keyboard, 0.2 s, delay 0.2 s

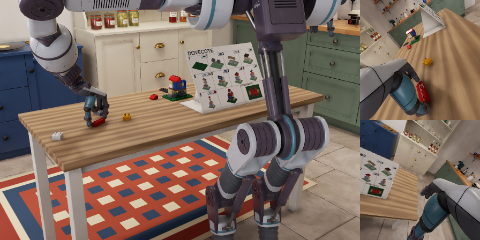R 651 242 1798, 0 100 0, -26 0 97, 119, tips 21 -14 152, 30 130 154, 6 130 155. L -345 568 1517, 1 100 1, -51 1 -86, 48, tips 21 -11 153, 21 -103 154, 9 -54 93. Base. Camera 594, 0 35 94, 100 0 0

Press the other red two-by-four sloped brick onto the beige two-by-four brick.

L> x3 thumb 0 -4 0 index 0 4 0
